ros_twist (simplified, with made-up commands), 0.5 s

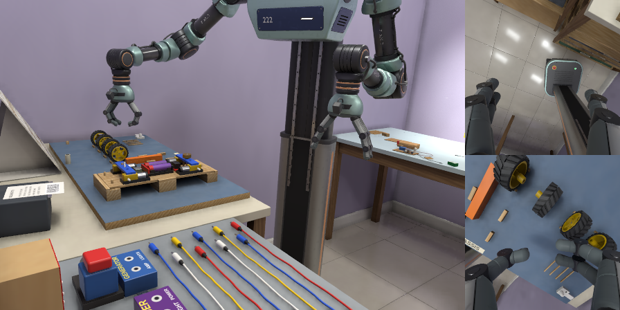R 375 -504 117, -1 1 -100, 37 -93 -1, 35, tips 0 -26 130, 12 26 131, -12 25 130. L 257 253 148, 0 0 -100, 0 -100 0, 126, tips 0 75 145, 12 -74 147, -12 -74 147. Base. Camera 1198 561 379, -79 -56 -27, -58 81 4

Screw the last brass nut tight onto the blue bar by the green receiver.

right_twist: {linear: {x: -0.026, y: -0.229, z: -0.006}, angular: {x: 0.00, y: -0.02, z: 0.39}}
right_gripper: {position: 0.035}
right_thumb: {thumb_x: 0.000, thumb_y: 0.000, thumb_z: 0.000}
right_index: {index_x: 0.000, index_y: 0.000, index_z: 0.000}
right_middle: {middle_x: 0.000, middle_y: 0.000, middle_z: 0.000}
left_twist: {linear: {x: 0.000, y: 0.000, z: 0.000}, angular: {x: 0.00, y: 0.00, z: 0.00}}
left_gripper: {position: 0.126}
left_thumb: {thumb_x: 0.000, thumb_y: 0.000, thumb_z: 0.000}
left_index: {index_x: 0.000, index_y: 0.000, index_z: 0.000}
left_middle: {middle_x: 0.000, middle_y: 0.000, middle_z: 0.000}
cmd_vel: {linear: {x: 0.000, y: 0.000}, angular: {z: 0.000}}
